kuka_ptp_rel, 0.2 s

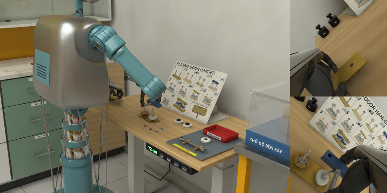R joints 37 41 -71 128 5 -90 80, 384 -149 107, 0 0 -100, 100 -10 0, 75, tips 15 3 125, 21 93 126, 4 94 125. L joints 29 52 -67 111 4 -57 74, 406 231 18, 0 -1 -100, -100 1 0, 17, tips 18 -24 107, 17 -67 108, 6 -45 63. Torso joints 322. Base. Camera -779 -1623 749, 58 76 -31, 79 -61 0

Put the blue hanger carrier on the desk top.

R: PTP_REL {A1 -0.41, A2 9.27, A3 1.01, A4 2.00, A5 2.67, A6 6.92, A7 0.47}
R: GRIP(60.8)
L: PTP_REL {A1 0.04, A2 0.01, A3 0.01, A4 0.12, A5 0.03, A6 -0.13, A7 -0.02}
L: GRIP(1.7)
L: SET_thumb({thumb_x -1.0, thumb_y -0.1, thumb_z -0.4})
